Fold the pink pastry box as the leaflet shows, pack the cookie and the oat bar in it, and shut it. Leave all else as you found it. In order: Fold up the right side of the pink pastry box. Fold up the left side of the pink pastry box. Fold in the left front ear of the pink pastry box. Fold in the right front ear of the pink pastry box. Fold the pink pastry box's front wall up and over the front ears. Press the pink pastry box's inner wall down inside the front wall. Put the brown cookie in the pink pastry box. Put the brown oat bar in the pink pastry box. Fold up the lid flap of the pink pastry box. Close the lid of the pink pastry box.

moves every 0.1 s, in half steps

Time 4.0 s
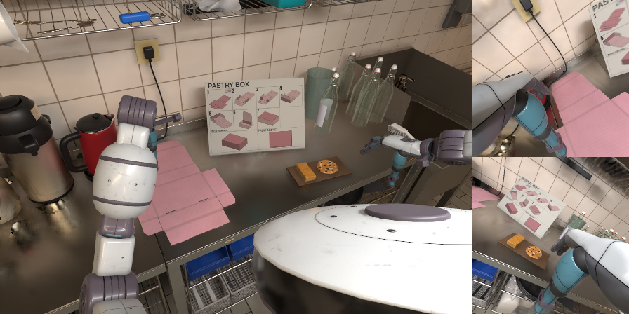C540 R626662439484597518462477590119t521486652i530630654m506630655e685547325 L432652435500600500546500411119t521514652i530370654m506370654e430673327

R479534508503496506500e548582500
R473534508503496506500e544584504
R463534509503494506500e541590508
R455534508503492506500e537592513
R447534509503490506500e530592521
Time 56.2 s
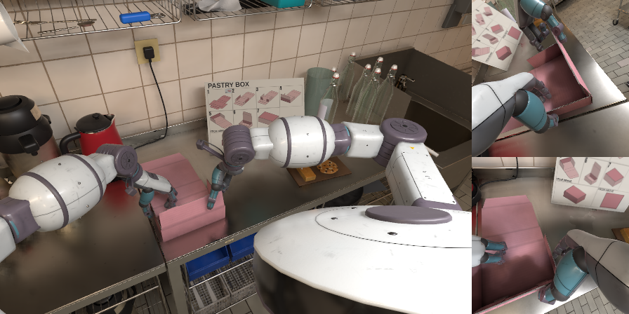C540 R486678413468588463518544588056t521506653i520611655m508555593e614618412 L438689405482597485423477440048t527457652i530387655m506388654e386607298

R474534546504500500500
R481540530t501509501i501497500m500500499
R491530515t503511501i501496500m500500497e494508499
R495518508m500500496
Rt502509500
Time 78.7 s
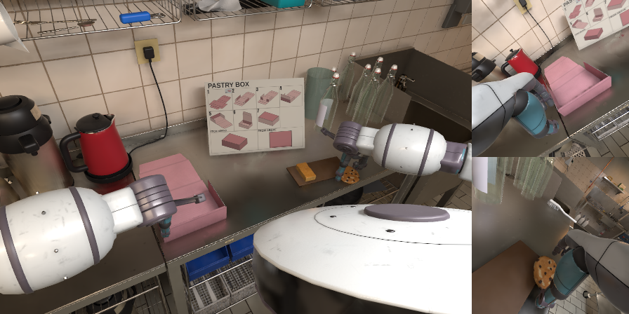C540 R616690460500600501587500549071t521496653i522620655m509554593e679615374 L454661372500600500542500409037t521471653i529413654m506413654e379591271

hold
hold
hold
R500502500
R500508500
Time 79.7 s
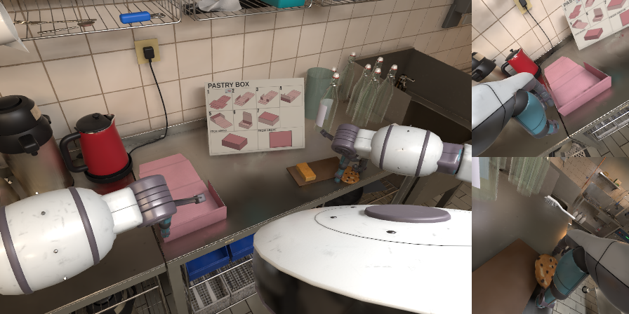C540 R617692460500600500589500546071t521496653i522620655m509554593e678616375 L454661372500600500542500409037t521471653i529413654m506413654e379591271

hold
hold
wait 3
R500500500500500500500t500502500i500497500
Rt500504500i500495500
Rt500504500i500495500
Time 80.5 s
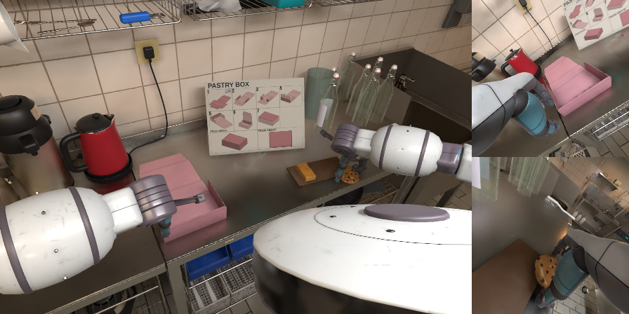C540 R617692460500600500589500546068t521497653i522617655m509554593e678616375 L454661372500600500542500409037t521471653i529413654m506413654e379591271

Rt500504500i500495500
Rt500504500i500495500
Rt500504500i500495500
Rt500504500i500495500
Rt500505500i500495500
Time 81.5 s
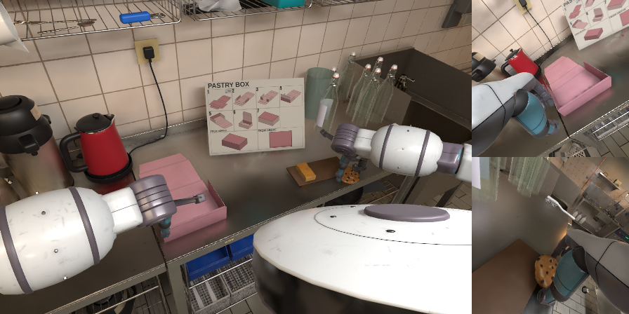C540 R617692460500600500589500546056t521504653i521606655m509554590e678616375 L454661372500600500542500409037t521471653i529413654m506413654e379591271

Rm500500496
Rt500512501i501490500m500500496
Rm500500496
Rt500511500m500500496
Rm500500496
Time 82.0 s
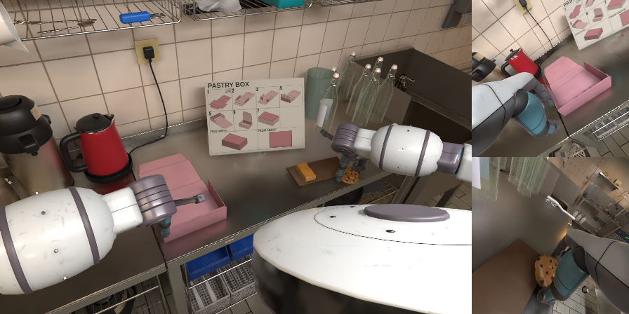C540 R617692460500600500589500546055t521505653i522606655m509555584e678616375 L454661372500600500542500409037t521471653i529413654m506413654e379591271

hold
Rm500500496
R500498500
R500492500
R500482502m500501498
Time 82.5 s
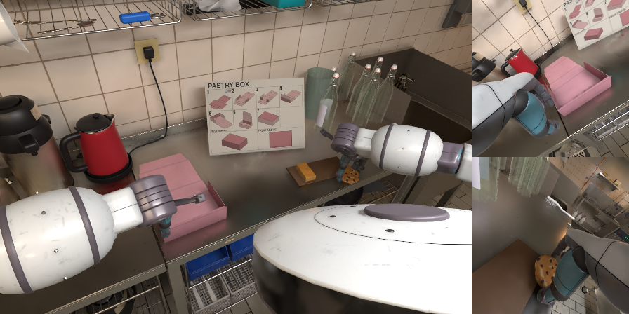C540 R617692460500600500589500546055t521505653i521606655m509555580e678616375 L454661372500600499542499409037t521471653i529413654m506413654e379591271

R498472504
R493464507
R489458511
R491470509
hold
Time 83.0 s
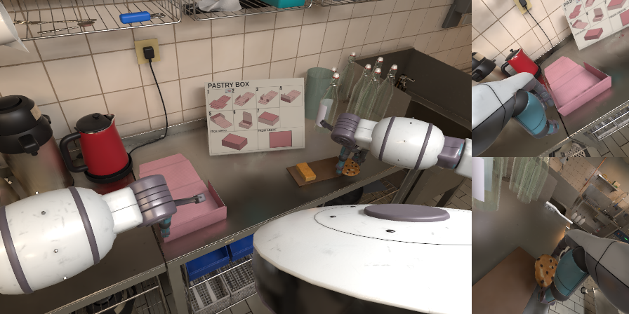C540 R615683462500600500589499546055t521505653i521606655m509556578e678615376 L454661372500600500542500409037t521471653i529413654m506413654e379591271

R498498500
hold
hold
R500500500
R496500500 L494500497
R473486492500496500500 L463504483500498500500
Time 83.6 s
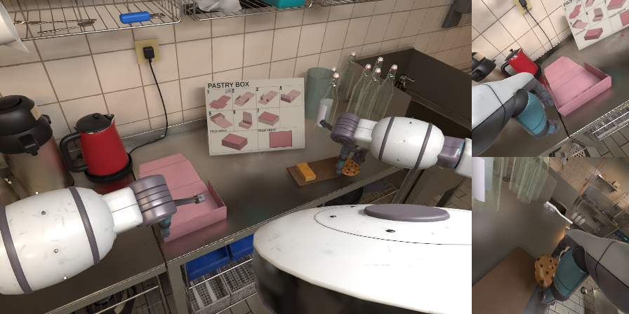C540 R615683461501600500589499546055t521505653i521606655m509556578e678615376 L454661372500600500542500409037t521471653i529413654m506413654e379591271

R441472481500492500500 L425510463
R410472470500488500500 L396512449500496500500e479530372
R391484462500484500500e460496541 L386512444e486530366
R383496464500480500500e452496546 L386512446502496500500e496532365
R385502466498480500500e448500548 L390514448500496500500e505534370
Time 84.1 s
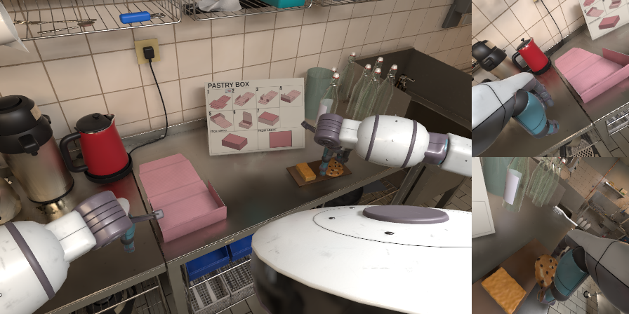C540 R593679455500600501583499556055t521505653i521606655m509556578e670614383 L430664361500600500544500410037t521471653i529413654m506413654e375599242

R387504466498478500500e441504549 L394512450500496500500
R385502464498476500500e442504547 L400512451500496500500
R383494464500472500500e440502545 L431508466
R383490462500468502500e440500541
R385488466500464502500e440496539 L498500500
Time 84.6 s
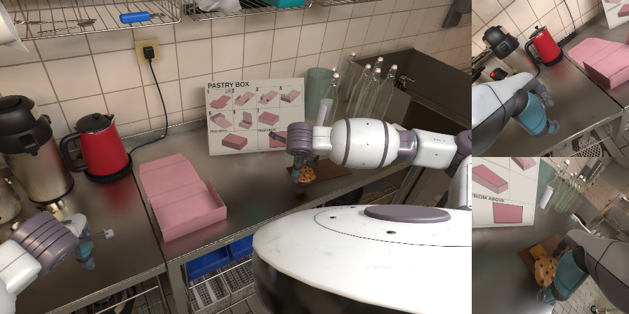C540 R564678445501600501568499573055t521505653i521606655m509556578e655615395 L410666351501600500547500412037t521471653i529413654m506413654e378604221

R388488468498464502500e441496537
R387486466498466500500e430496540
R385488464500468500500e428498538
R383492462500468500500e422498537
R383490466500472502500e419496535
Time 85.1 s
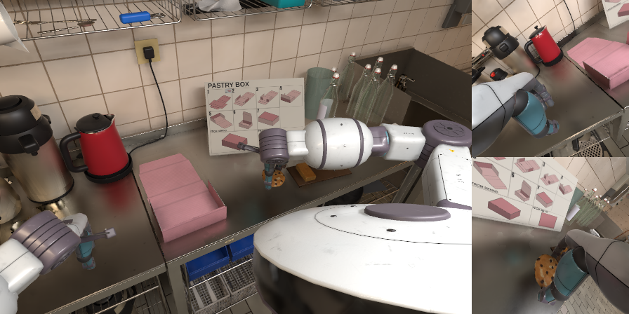C540 R535675437501600501544499590055t521505653i521606655m509556578e637614405 L411666352500600500547500412037t521471653i529413654m506413654e378604221

R385494464498474502500e411498534
R385490466500476502500e411496530
R385488464500476502500e407496526
R383484464500478502500e404494524
R385488464500478500500e400496519
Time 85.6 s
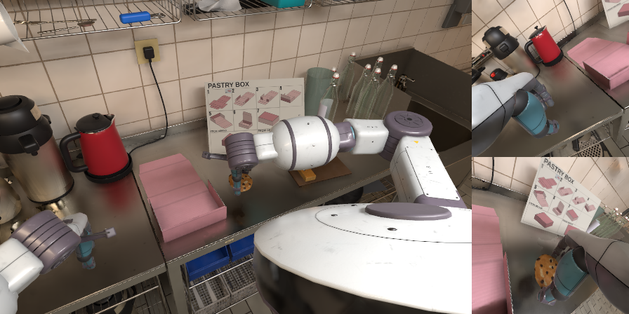C540 R506673428500600500524500597055t521505653i521606655m509556578e613613413 L411666352500600500547500412037t521471653i529413654m506413654e378604221

R385488464500478500500e400494515
R385486464500478500500e401492511
R389494464500480502500e403498507
R412516470500484502500e425510503
R441544481500490502500e450522500
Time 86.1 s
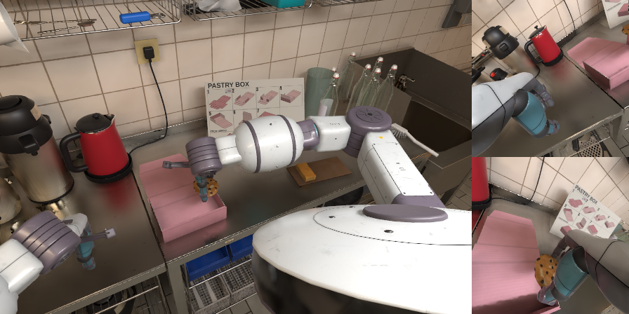C540 R478671419501600500507500600055t521505653i522606655m509556578e589612415 L411666352500600500547500412037t521471653i529413654m506413654e378605221

R475570492e474538498
R492574499e494538499
R502566500e498536498
R502550500e500528498
R500524500e502512498
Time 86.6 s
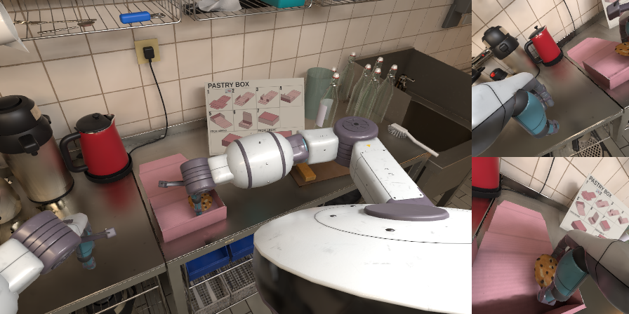C540 R475687418500600500505500600055t521505653i521606655m509556578e585620415 L411666352500600500547500412037t521471653i529413654m506413654e378605221

hold
hold
hold
hold
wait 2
L502500502
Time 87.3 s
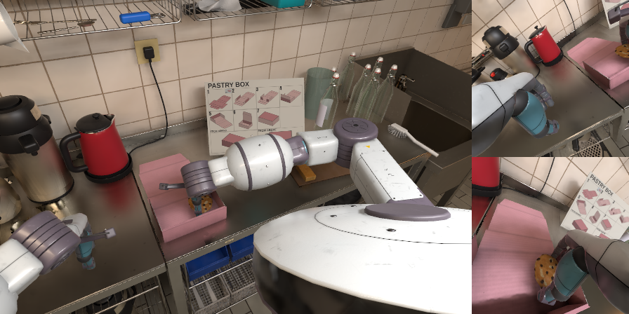C540 R475688418500600500505500600055t521505653i521606655m509556578e585621415 L411666352500600500547500412037t521471653i529413654m506413654e378604221

hold
hold
hold
R500502500
R500506500
R500512500
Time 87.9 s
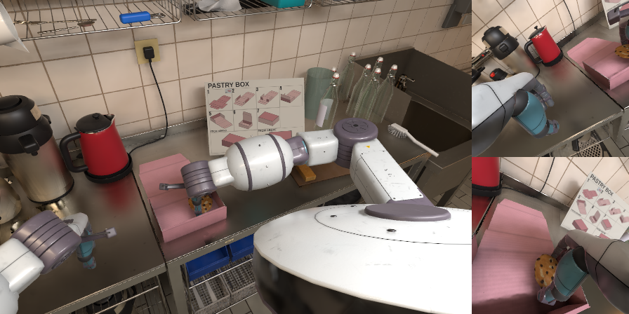C540 R475689418500600500505500600055t521505653i521606655m509556578e585621415 L411666352500600500547500412037t521471653i529413654m506413654e377604222

R500514500
R500512500
R500512500
R498512500
R500514500
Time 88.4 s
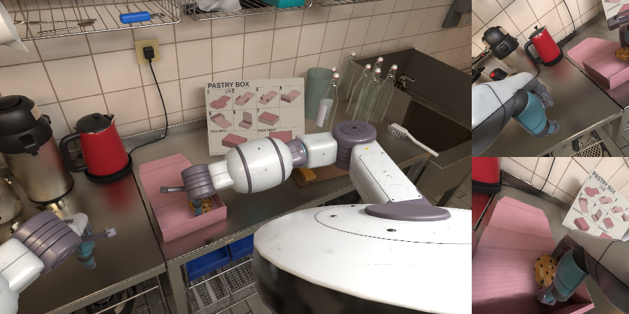C540 R475692418500600500505500600055t521505653i522606655m509556578e585623415 L411666352500600500547500412037t521471653i529413654m506413654e377604222

R500500500
hold
hold
hold
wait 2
Rt500507500i501493500
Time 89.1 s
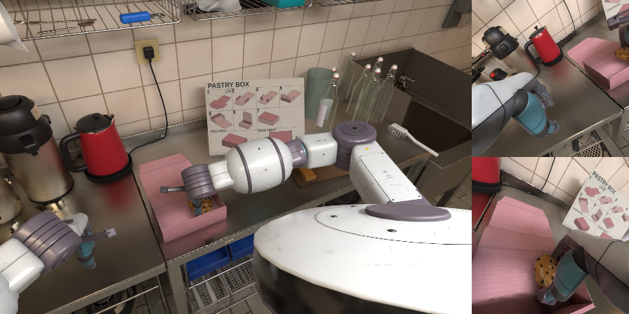C540 R475692418500600500505500600055t521505653i522606655m509556578e585623415 L411666352500600500547500412037t521471653i529413654m506413654e377604222

R500498500t500502500i500498500
R500492500t500499500i500501500
R500482500
R502460500t500499500i500501500
R508436503i500501500e512464503
R521410508500498500500t500497500i500504500m500500501e526448502
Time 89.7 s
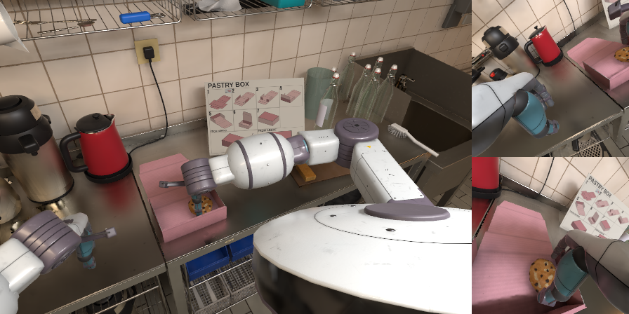C540 R475685418500600500505500600058t521503653i522608655m509556578e586620415 L411666352500600500547500412037t521471653i529413654m506413654e377604222

R537404515500496500500t500494500i500509500m500499507e548446502
R568436526500492500500t501496500m500498509e579464497
R593480538500490498500t501499500m500498509e609488494
R609514544500490500500m500500507e626502485
R611528544498490500500t500501500m500501505e630510477
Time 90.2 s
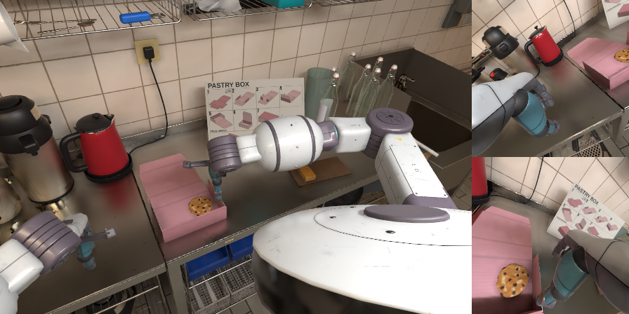C540 R493673425500600501498499600066t521498653i522616655m509553589e607612414 L411666352500600500547500412037t521471653i529413654m506413654e377605222

R610520546500490500500m500501503e631506469
R610510546500490500500e628502463
R612496546500488500500m500500501e628496455
R612486548500486500500e627492447
R612494550500484498500e620494442
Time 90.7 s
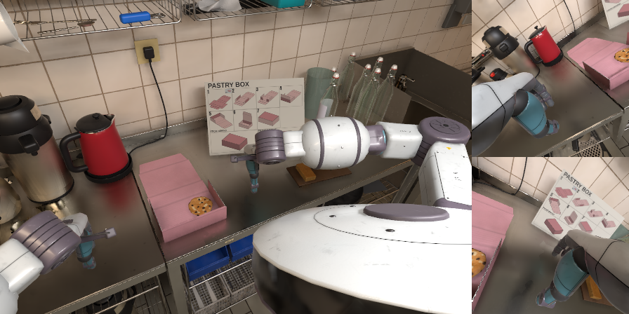C540 R521674437500600501488499599066t521499653i522616655m509554593e640612404 L411666352500600500547500412037t521471653i529413654m506413654e377604222

R610508550498482498500e614502438
R610512550498482498500e604504435
R610506552498484500500e598500432
R610498552500488502500e588498432
R610496552500492502500e578498435
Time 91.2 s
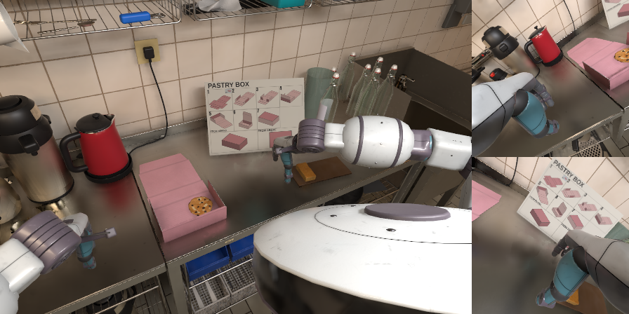C540 R546675448501600500475500597066t521499653i522616655m509554593e665612388 L411666352500600500547500412037t521471653i529413654m506413654e377604222

R610494550500492502500e572498434
R608504548e562502439
R589514542500494500500e546502452
R564530530500496500500
R533526515
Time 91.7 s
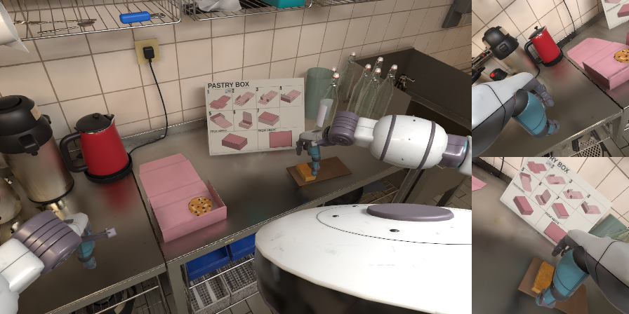C540 R571676460500600500469500595066t521499653i522616655m509554593e678613375 L411666352500600500547500412037t521471653i529413654m506413654e377604222

R511510507
hold
hold
hold
R496526500t500497500i500503500
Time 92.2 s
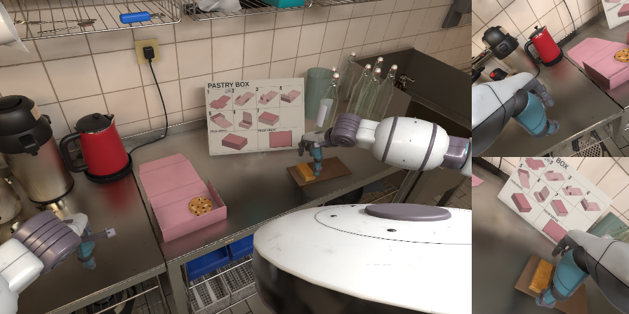C540 R574678461500600501469499595066t521499653i522616655m509554593e679613374 L411666352500600500547500412037t521471653i529413654m506413654e377604222

R494550501t500496500i500504500
R494560499
R498544502
R500526498
hold
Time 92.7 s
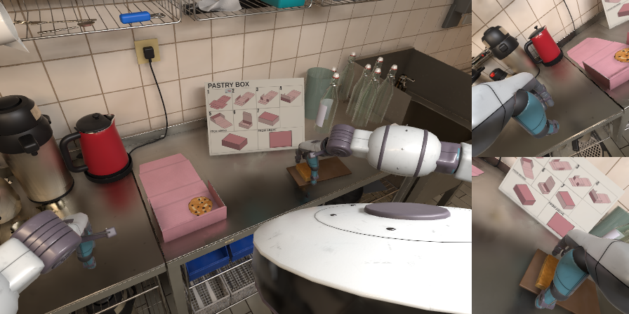C540 R573689461500600500469500595072t521495653i522620655m509554593e678615375 L411666352500600500547500412037t521471653i529413654m506413654e377604222

hold
hold
hold
Rt500505500i500496500
Rt500506500i500495500
R500500500t500506500i500495500
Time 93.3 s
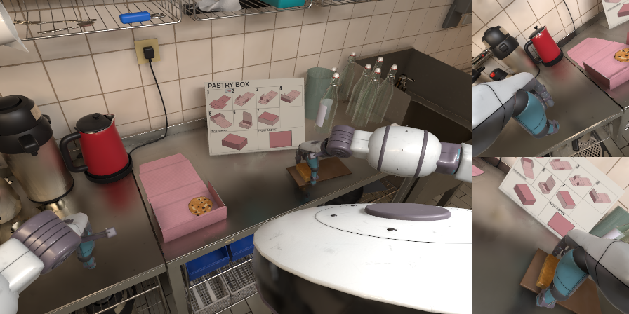C540 R573689461500600501469499595066t522499653i522617655m509554593e678615375 L411666352500600500547500412037t521471653i529413654m506413654e377604222

Rt500506500i500495500
Rt500506500i500495500
Rt500506500i500495500
Rt500505500i500495500
Rt500505500i499500500
